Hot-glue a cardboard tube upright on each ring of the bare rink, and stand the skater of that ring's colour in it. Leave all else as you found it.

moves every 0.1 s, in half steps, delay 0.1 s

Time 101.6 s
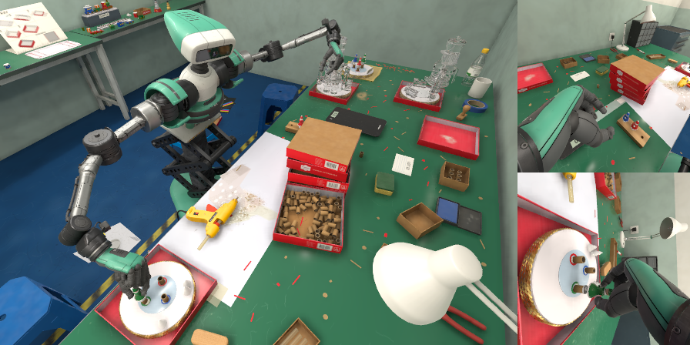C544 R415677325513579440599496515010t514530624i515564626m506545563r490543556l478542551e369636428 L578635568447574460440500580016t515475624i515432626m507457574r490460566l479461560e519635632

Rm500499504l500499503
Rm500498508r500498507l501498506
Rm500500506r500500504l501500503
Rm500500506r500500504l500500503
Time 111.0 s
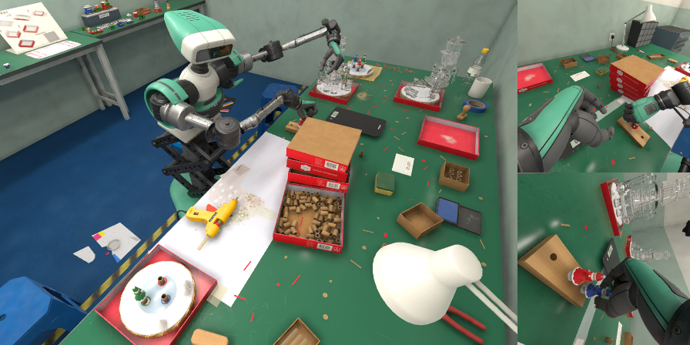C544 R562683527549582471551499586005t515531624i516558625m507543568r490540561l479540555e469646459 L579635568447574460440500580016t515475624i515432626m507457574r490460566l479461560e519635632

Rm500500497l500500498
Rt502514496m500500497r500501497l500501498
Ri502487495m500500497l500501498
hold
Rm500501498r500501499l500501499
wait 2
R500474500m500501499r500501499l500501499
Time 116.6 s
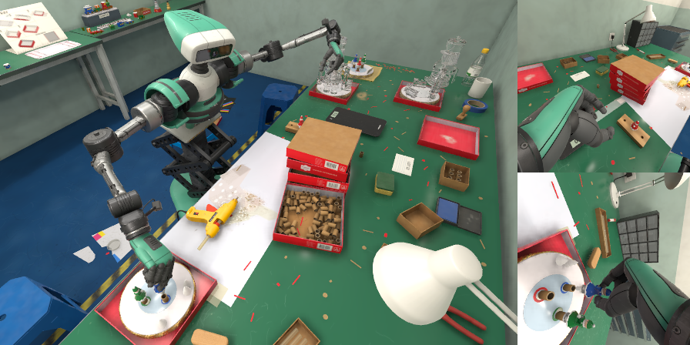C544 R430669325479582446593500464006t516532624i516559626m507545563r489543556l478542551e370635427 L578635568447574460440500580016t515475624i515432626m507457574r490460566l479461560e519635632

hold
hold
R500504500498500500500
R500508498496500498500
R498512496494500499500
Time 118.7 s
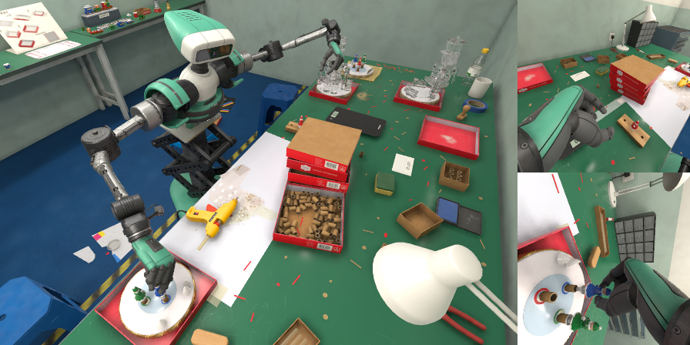C544 R430671325482579441593495464005t515532624i516559626m507545563r489543556l478542551e368634428 L578635568447574460440500580016t515475624i515432626m507457574r490460566l479461560e519635632

R500514498
R500500498
Rt501510497i502488496
hold
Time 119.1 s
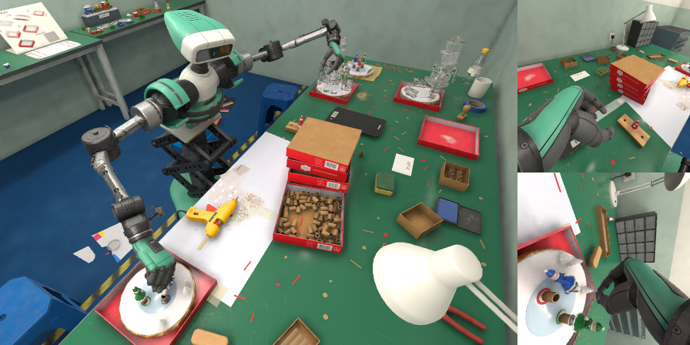C544 R430672325481579441593496464000t517540622i517551623m507545563r489543556l478542551e368634428 L579635567446574460440500580016t515475624i515432626m507457574r490460566l479461560e519635632

Ri501492497
Rt500507498i501492497
hold
Ri501492497
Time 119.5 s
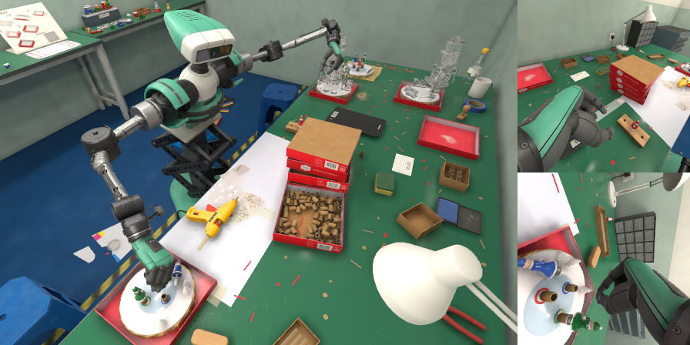C544 R430672325481579441593496464000t516539623i518550623m507545563r489543556l478542551e368634428 L578635568447574460440500580016t515475624i515432626m507457574r490460566l479461560e519635632

Rt499496502i499505502m500499504r500499504l501498503
Rt499499502i499502502m500498512r501497511l501497509
hold
Rt499503500i500498500
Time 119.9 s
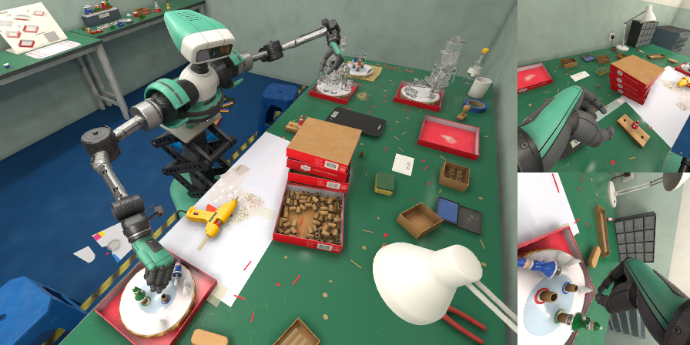C544 R430672325481579441593496464000t515538624i517553626m507543572r490540564l479539558e368634428 L578635568447574460440500580016t515475624i515432626m507457574r490460566l479461560e519635632

Rt499505500i500498500
Rt500504499i500496499
Rt501509497i502490497m500500497r500500498l500500498
R498496500t502514495i503485494r500500497l501500497
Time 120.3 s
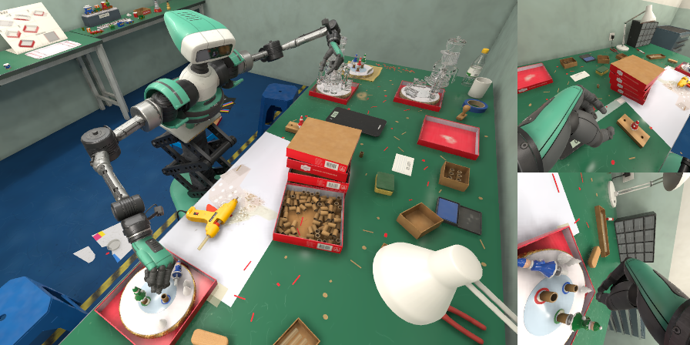C544 R430672325481579441593496464000t515540624i517551626m507543574r490540566l479539559e368634428 L578635568447574460440500580016t515475624i515432626m507457574r490460566l479461560e519635632

R498490500t501505498i501495498m500500497
R498486500t500504499m500500497r500500497l501501497
R498490502502500496500m500500497r500500497l500500498
R496496504501500494500t500504499i500496499m500500497l500501498
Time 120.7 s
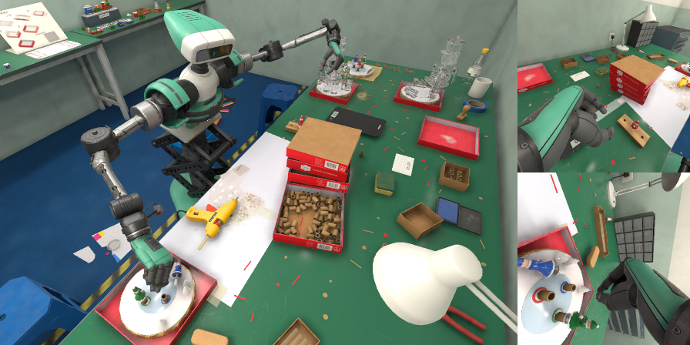C544 R430670325482579442593495464000t515540624i517551625m507543570r491540562l479540555e367634428 L578635568447574460440500580016t515475624i515432626m507457574r490460566l479461560e519635632

R494502503r499501498
R496508500
R500510500t501503498
R500510500r500501500
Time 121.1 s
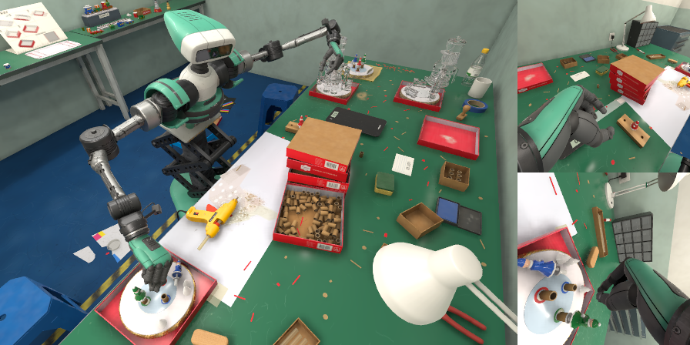C544 R429671325483580442593494464000t514540624i517551626m507543568r490540560l479540554e367634429 L578635568447574460440500580016t515475624i515432626m507457574r490460566l479461560e519635632

R500510502
R500510500i501497499
R500510500
R500510500
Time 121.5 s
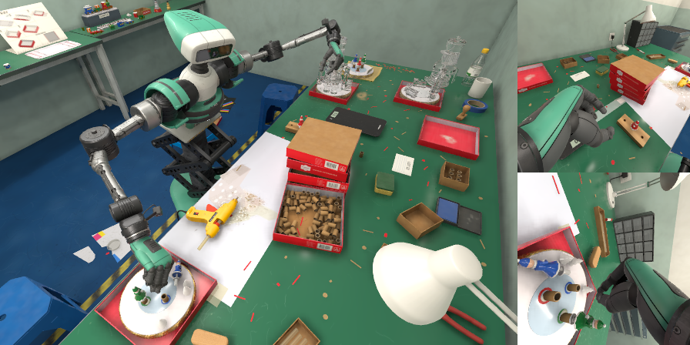C544 R429673325483580442593494464000t515539624i517550625m507543568r490541561l479540554e367634429 L578635568447574460440500580016t515475624i515432626m507457574r490460566l479461560e519635632

R500510500
R500510500
hold
hold
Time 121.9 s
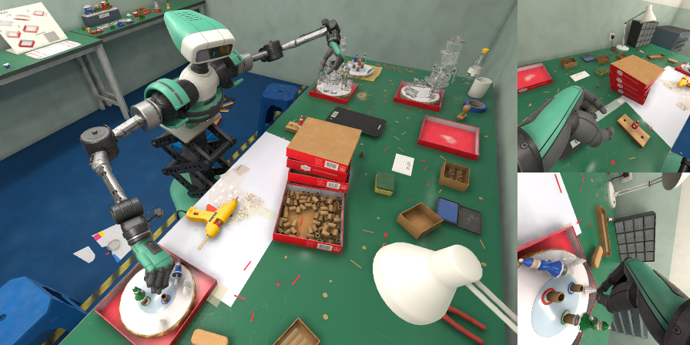C544 R429675325483580442593494464000t515538624i518549625m507543568r490541561l479540554e367634429 L578635568447574460440500580016t515475624i515432626m507457574r490460566l479461560e519635632

hold
Rt500504499
Ri500499500
R498500502
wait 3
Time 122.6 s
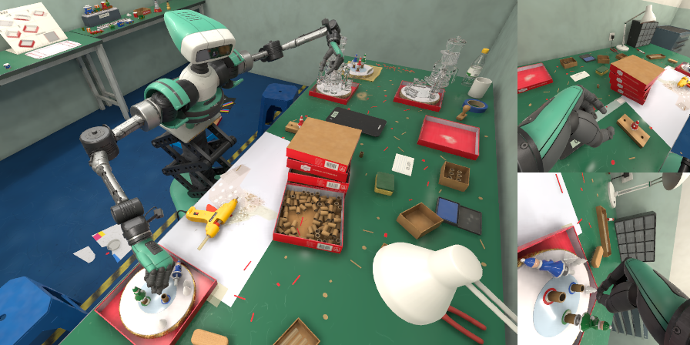C544 R429675325483580442593494464000t514539624i517551626m507543568r490541561l479540554e366634429 L578635568447574460440500580016t515475624i515432626m507457574r490460566l479461560e519635632

R500498500t500502499i500499499l500500501
Rt500494500i499508501m500500503r500500502l500500502
Rt500484500i498518501m500500505r500499504l500499504
Rt500481500i498522500m499500506r500499505
Rt500486500i499516499r500499503l500499503
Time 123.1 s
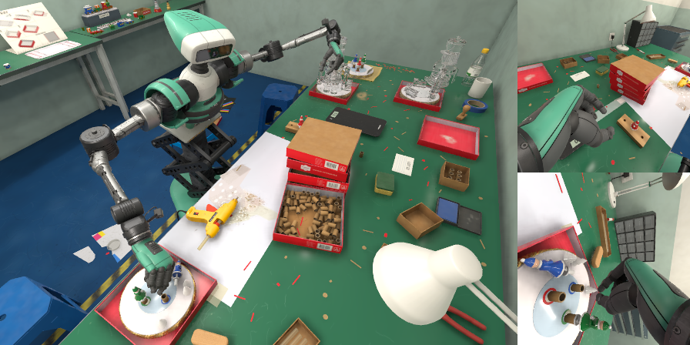C544 R429675325483580442593494464007t514530624i516562626m507543572r490540563l479540557e366634429 L578635568447574460440500580016t515475624i515432626m507457574r490460566l479461560e519635632

Rr500500502
Rt500499500
hold
hold
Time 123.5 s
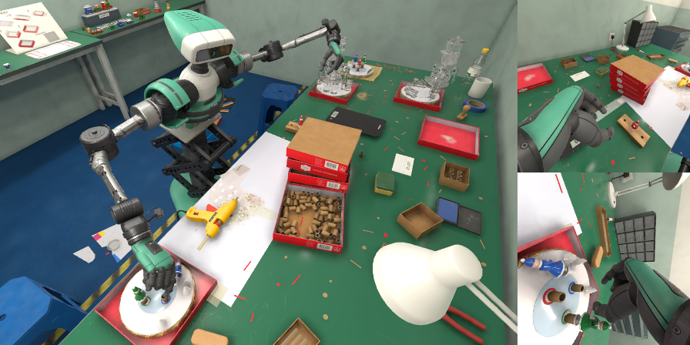C544 R429675325483580442593494464022t514521624i516574625m506543574r490540566l478539559e366634429 L578635568447574460440500580016t515475624i515432626m507457574r490460566l479461560e519635632

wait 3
R500476500t500503501i499498501
R500450500500502498500
R500432504499506494500t501501500i500501500
R501436506501514490500t501507499i501493499m500500499r500500499l501500499
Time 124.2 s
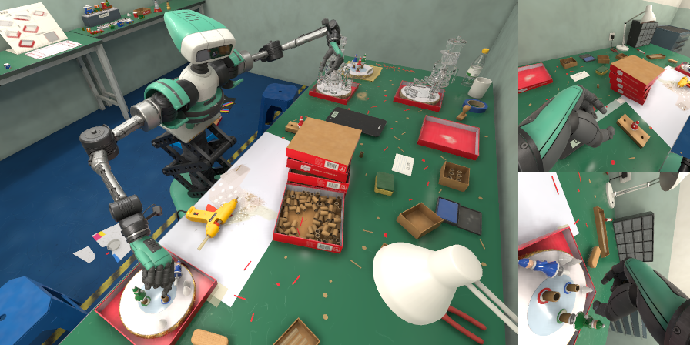C544 R429669325483580442593493463020t514523625i515573626m506543574r490540566l478539559e366633429 L578635568447574460440500580016t515475624i515432626m507457574r490460566l479461560e519635632

R501460508500522484500t501501500i500498500m501500500r499500500l501500500
R501488510497528478500r499500500
R501504512497530476500m500500501r500500501l500500501
R501506512499530476500
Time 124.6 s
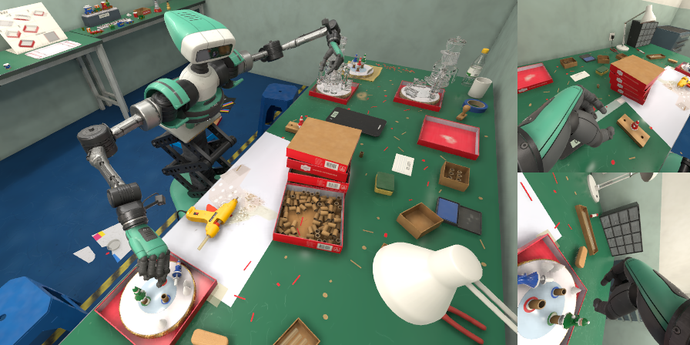C544 R429662327484581444584481449017t515525624i515571626m507543574r489540566l479539559e363632431 L578635568447574460440500580016t515475624i515432626m507457574r490460566l479461560e519635632

R501506512499530476500
R501508512499530476500
R501506512499530476500
R501504512499530476500
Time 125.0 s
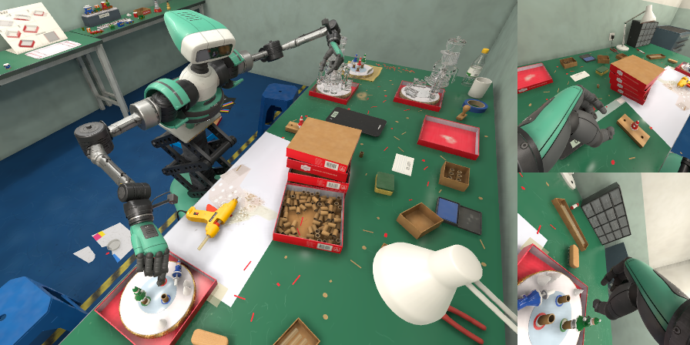C544 R430664330486583446567468433017t515525625i515571626m506543574r490540567l479539560e361631433 L578635568447574460440500580016t515475624i515432626m507457574r490460566l479461560e519635632

R501506512497530476500
R501506512497530476500
R501506512499530476500
R501504512499530476500
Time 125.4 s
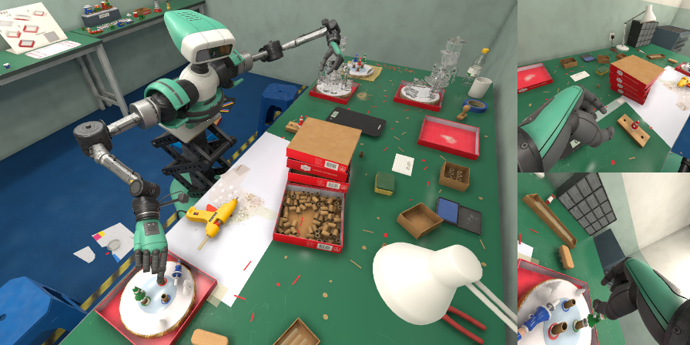C544 R430665332489584447545457422017t515525625i515571626m506543574r490540567l479539560e360632433 L578635568447574460440500580016t515475624i515432626m507457574r490460566l479461560e519635632

R501504512499530476500
R501506512499532476500
R503506512499532478500
R503506512499530478500
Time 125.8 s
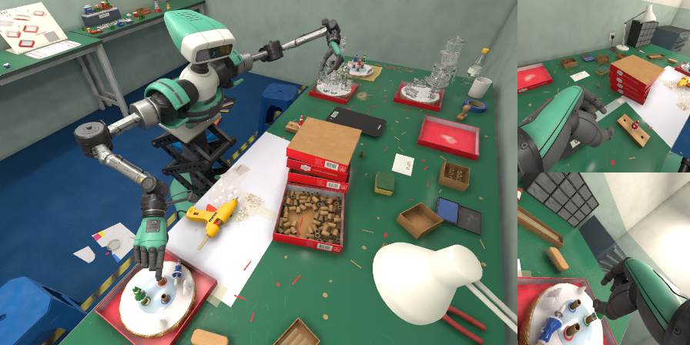C544 R431666335492585448518450415017t515525625i515571626m506543574r490540567l479539560e362632432 L578635568447574460440500580016t515475624i515432626m507457574r490460566l479461560e519635632

R501506512497530476500
R499506512497530476500
R501506512499530478500
R501506512499530478500
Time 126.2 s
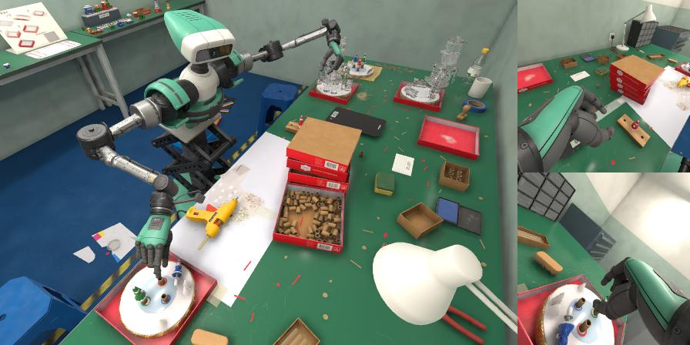C544 R431667337496585448492448415017t515525625i515571626m506543574r490540567l479539560e364633430 L578635568447574460440500580016t515475624i515432626m507457574r490460566l479461560e519635632

R501506512499530476500
R501508512499530476500
R501506512499530478500
R501506512499530478500
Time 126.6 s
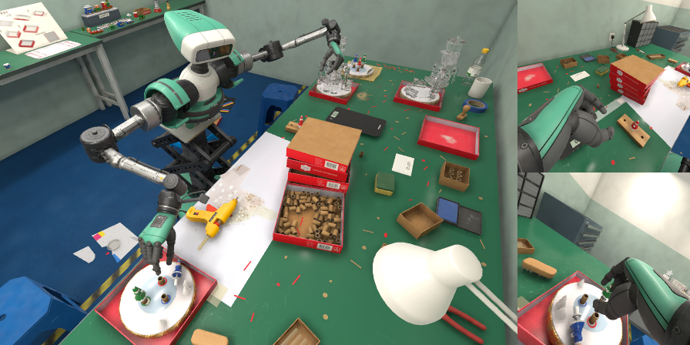C544 R431669340499585448465451420017t515525625i515571626m506543574r490540567l479539560e368635428 L578635568447574460440500580016t515475624i515432626m507457574r490460566l479461560e519635632

R501506512499530478500
R501506512499530476500
R501506512497530476500
R501506512497530478500
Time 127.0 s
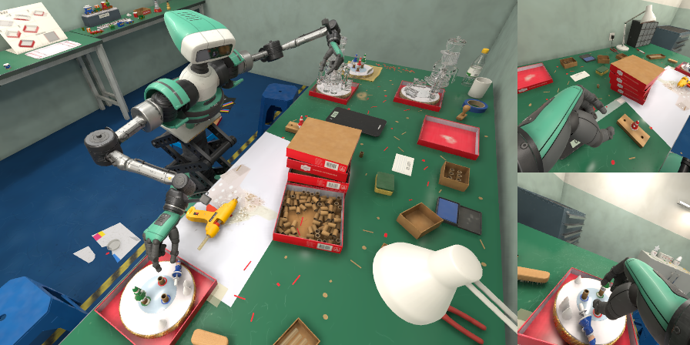C544 R432670342502585447441458431017t515525625i515571626m506543574r490540567l479539560e371636426 L578635568447574460440500580016t515475624i515432626m507457574r490460566l479461560e519635632

R501506512499530478500
R501506512499530478500
R501506512499530476500
R501506512499530476500
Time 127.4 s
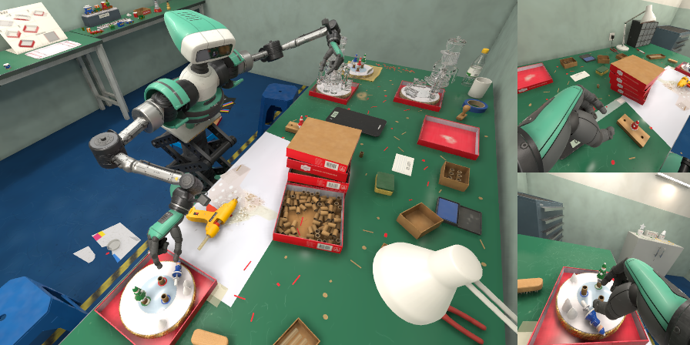C544 R432671345504583445422468447017t515525625i515571626m506543574r490540567l479539560e376637424 L578635568447574460440500580016t515475624i515432626m507457574r490460566l479461560e519635632

R501506512499530478500
R501506512499530478500
R501506512499530476500
R501506512499530476500
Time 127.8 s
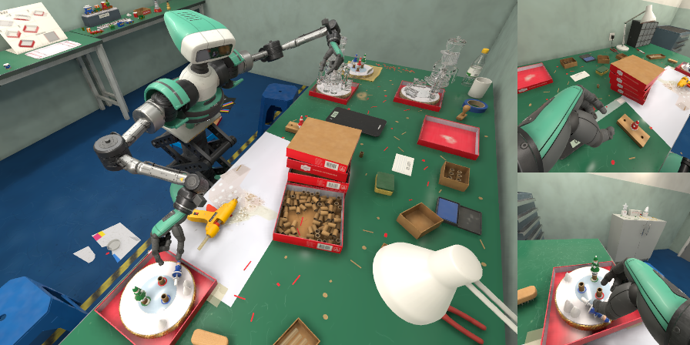C544 R433673347506582443408482465017t515525625i515571626m506543574r490540567l479539560e379639423 L578635568447574460440500580016t515475624i515432626m507457574r490460566l479461560e519635632

R501508512499530478500e515496494
R501512512500528480500
R501522508498522484500
R501536506499512490500
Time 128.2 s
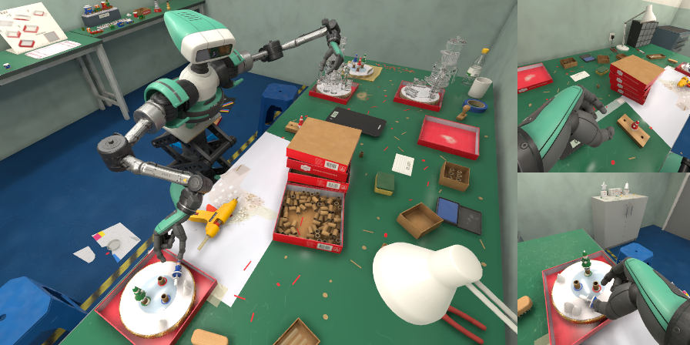C544 R433675349507580440401497485017t515525625i515571626m506543574r490540567l479539560e382638422 L578635568447574460440500580016t515475624i515432626m507457574r490460566l479461560e519635632

R500528502
hold
hold
hold
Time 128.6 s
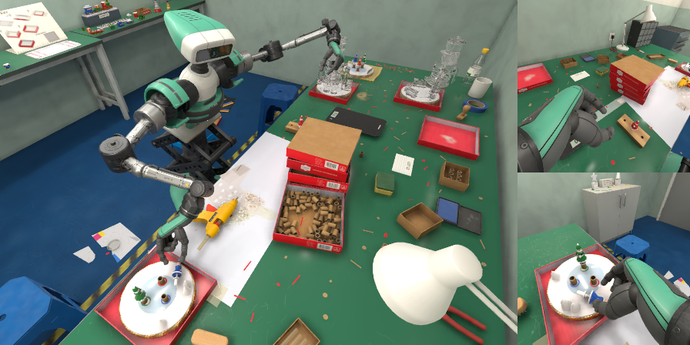C544 R434679350507579440401500488017t515525625i515571626m506543574r490540567l479539560e382639422 L578635568447574460440500580016t515475624i515432626m507457574r490460566l479461560e519635632

R500500500
R500506498
R500510498502498500500
R500512498502496500500
R500512498
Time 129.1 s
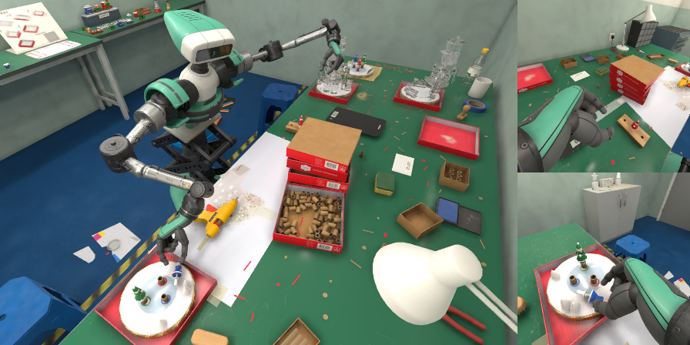C544 R434681349508580440401500488017t515525625i515571626m506543574r490540567l479539560e382639422 L578635568447574460440500580016t515475624i515432626m507457574r490460566l479461560e519635632

R500512500500498500500
R500510500
R500510500500498500500
R500510500
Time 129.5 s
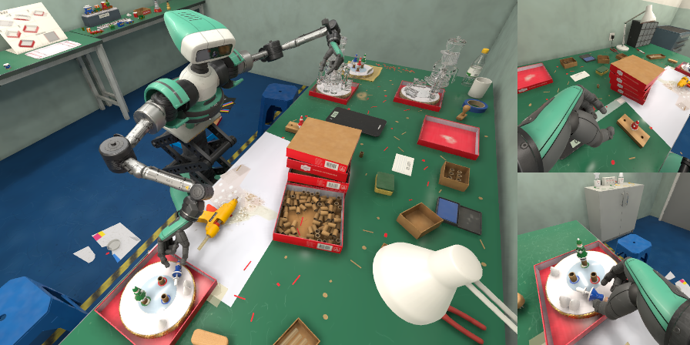C544 R434683349508580441401500486017t515525625i515571626m506543574r490540567l479539560e382640422 L578635568447574460440500580016t515475624i515432626m507457574r490460566l479461560e519635632

R500512500
R500512500
R500512500
R500510500
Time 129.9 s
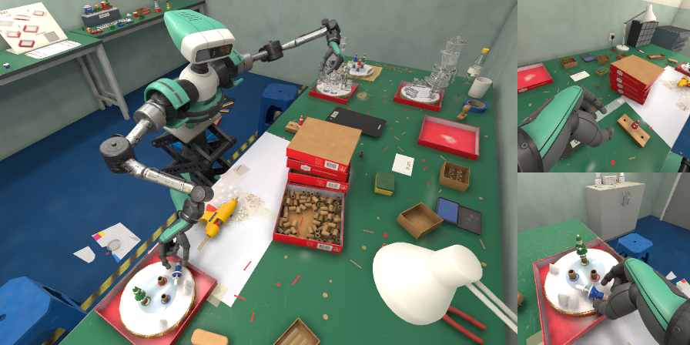C544 R434686349509580441401500486017t515525625i515571626m506543574r490540567l479539560e382640422 L578635568447574460440500580016t515475624i515432626m507457574r490460566l479461560e519635632

R500510500
R500510500
R500512500
R500510500
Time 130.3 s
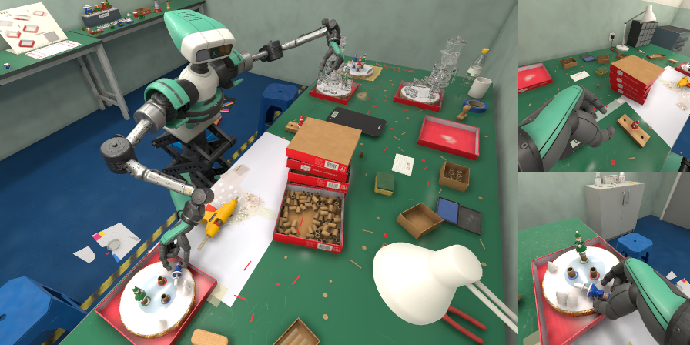C544 R434688349509580441401500486017t515525625i515571626m506543574r490540567l479539560e383641422 L578635568447574460440500580016t515475624i515432626m507457574r490460566l479461560e519635632

R500506500
hold
hold
Rt500504500i500495500
R500496500t500505500i500494500
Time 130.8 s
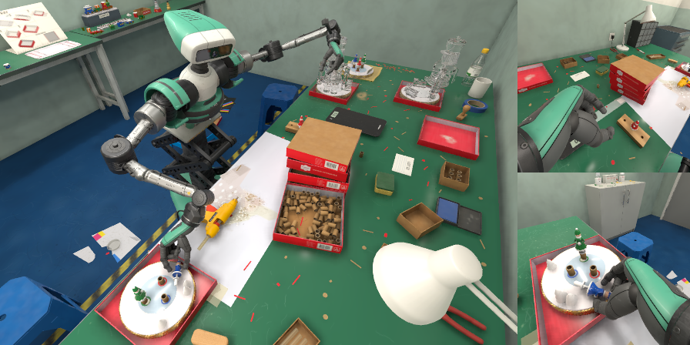C544 R434689349509580441401500486017t515525625i515570626m506543574r490540567l479539560e383641422 L578635568447574460440500580016t515475624i515432626m507457574r490460566l479461560e519635632

Rt500505500i500494500
Rt499505500i500493500
Rt499504500i500494500
Rt500504500i501493500
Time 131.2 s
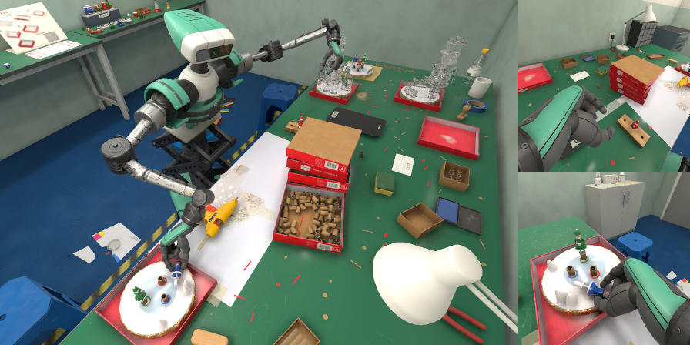C544 R434689349509580441401500486008t515530625i515564627m506543574r490540567l479539560e383641422 L578635568447574460440500580016t515475624i515432626m507457574r490460566l479461560e519635632

Rt501505499i501493498m500500499r500500499l500500499
Rt501510497i502489496m500500497r500500497l500500497
Rt502516495i503485494l501500497
Ri502486495m500500497r500500497
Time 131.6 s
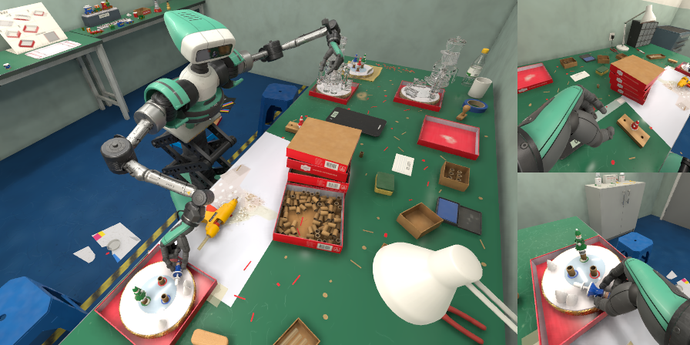C544 R434689349509580441401500486007t515530625i516561626m506543572r490540564l479539557e383641422 L578635568447574460440500580016t515475624i515432626m507457574r490460566l479461560e519635632

Rt502517494i502485495m500500497r500500497l501501498
Rt502517495m500500497r500500497l501500498
Rt502516495m500500497r500500497l500500498
Rm500500497r500500497l500500498
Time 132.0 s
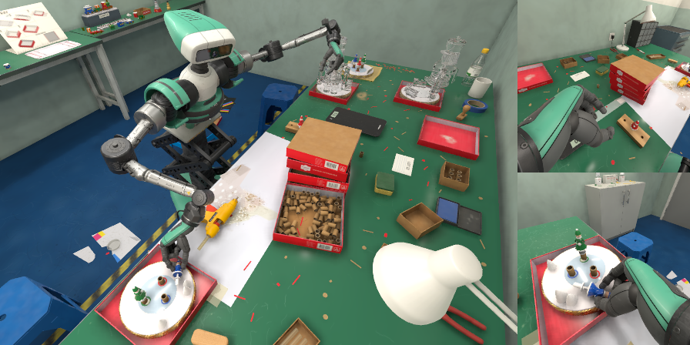C544 R434689349509580441401500486006t515531625i516561626m506543569r490540561l479540555e383641422 L578635568447574460440500580016t515475624i515432626m507457574r490460566l479461560e519635632

R500496502
R500476502m500500497r500501497l500501498
R498452500
R498432498500498502500t503516495m500500497l500501498
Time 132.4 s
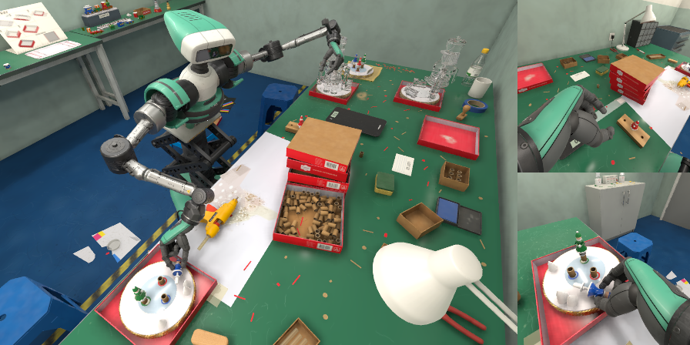C544 R434684349509580441401500485006t515531625i516561626m506544566r490541558l479540553e382640422 L578635568447574460440500580016t515475624i515432626m507457574r490460566l479461560e519635632

R498424498502494504500
R498428498503484508500m500501498r500501499l500501499
R498438498505474511500
R500460498508468513500
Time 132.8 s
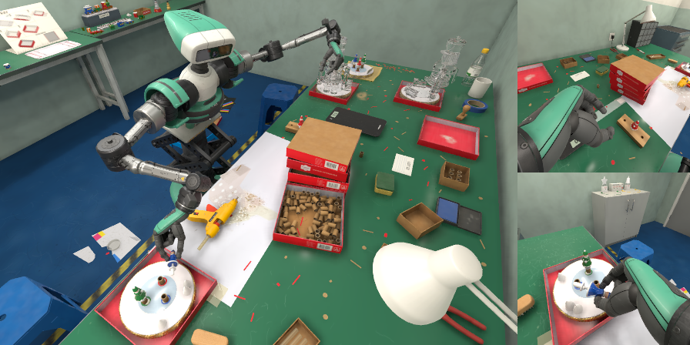C544 R434670349511582444403496475007t515531625i516561626m506544563r490541557l478541551e380637423 L579635568446574460440500580016t515475624i515432626m507457574r490460566l479461560e519635632

R500480496508466513500r499501499
R500492496508464515500
R498494496508464517500
R498494496506466517500
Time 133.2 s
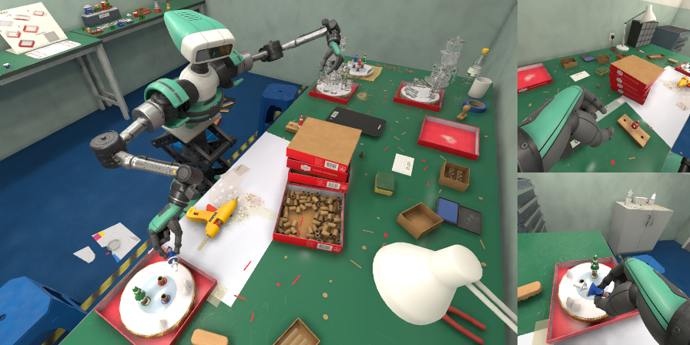C544 R434668348515587453413488451007t515531625i516561626m506545563r490542556l478542551e375636425 L578635568446574460440500580016t515475624i515432626m507457574r490460566l479461560e519635632

R499494494504466518500
R499494494502466518500
R499494494502466520500
R499494494502466520500
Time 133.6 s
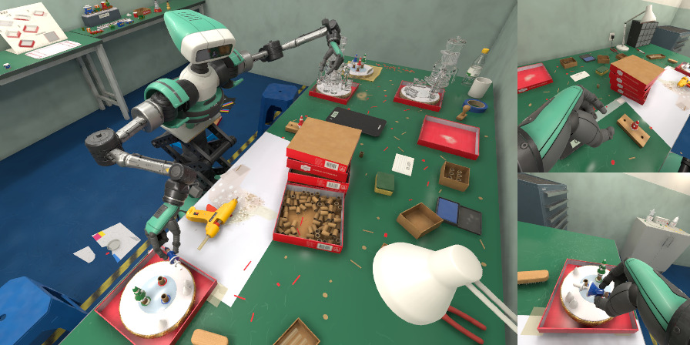C544 R434667347513590459430479432007t515531625i516561626m506545563r490542556l478542551e371635427 L578635568447574460440500580016t515475624i515432626m507457574r490460566l479461560e519635632

R499494494502466520500
R499494494500466520500
R499494494499468522500
R501494494499468522500
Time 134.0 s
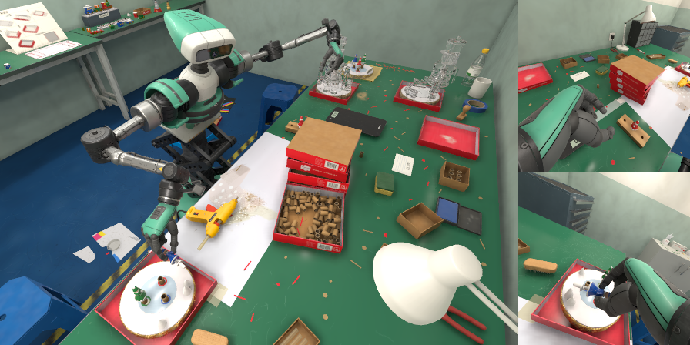C544 R433666346509592462452471417007t515531625i516561626m506545563r490542556l478542551e367634429 L578635568447574460440500580016t515475624i515432626m507457574r490460566l479461560e519635632

R499496492497468523500
R499496492497468523500
R499496492497470525500
R501494492497470525500e489504505
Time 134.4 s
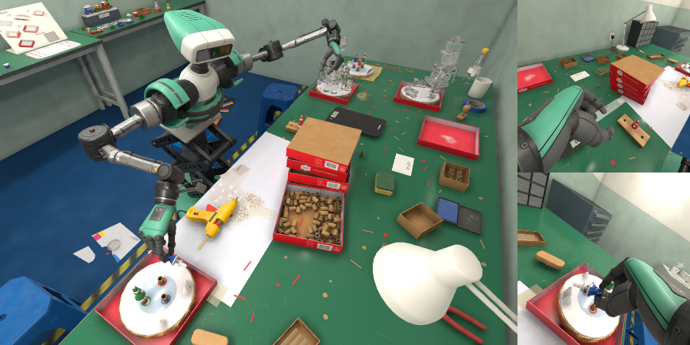C544 R433665344501593462478463410007t515531625i516561626m506545563r490542556l478542551e365633430 L578635568447574460440500580016t515475624i515432626m507457574r490460566l479461560e519635632

R501496492495470523500
R499494492493470523500
R499496492493470525500
R499496492493472525500t504517495r500501499
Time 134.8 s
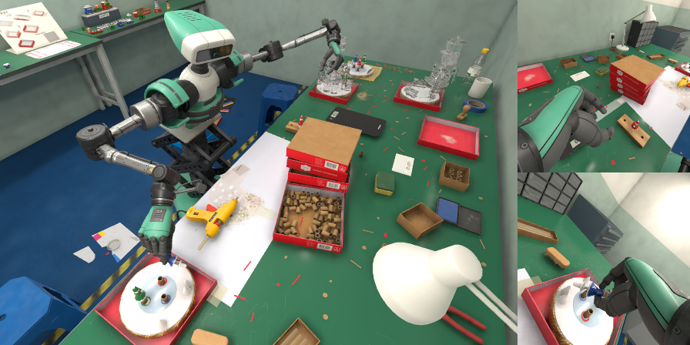C544 R433664343493591458505458409007t515531625i516561626m506545563r490542556l478542551e362633432 L578635568447574460440500580016t515475624i515432626m507457574r490460566l479461560e519635632

R499496490493472525500
R499496490491472525500
R499496490491472525500
R499496492491472527500
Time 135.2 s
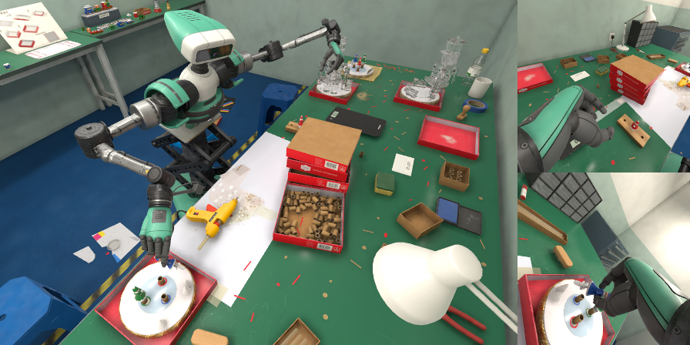C544 R433664340486586451531457415007t517531625i516561626m506545563r490543556l478542551e361632433 L578635568447574460440500580016t515475624i515432626m507457574r490460566l479461560e519635632

R499496490489472527500
R499498490487474526500
R499498490487474526500
R499498490489474525500
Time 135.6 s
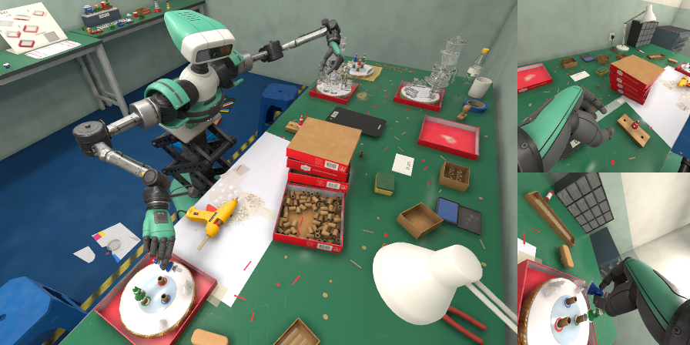C544 R432663338480578441554459427007t517531625i516561626m506545563r490543556l478542551e359631434 L578635568447574460440500580016t515475624i515432626m507457574r490460566l479461560e519635632

R497496488487474526500t501517495
R497498488487474526500
R497498490487474528500
R499498490487474526500
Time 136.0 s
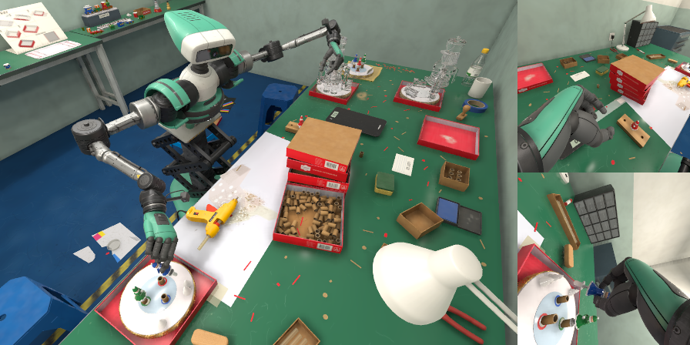C544 R432662335478569431574466442007t517531625i516561626m506545563r490543556l478542551e358630435 L578635568447574460440500580016t515475624i515432626m507457574r490460566l479461560e519635632

R499498488485476526500
R496500486483476526500
R496498486483476526500e496502502
R494498487483476526500
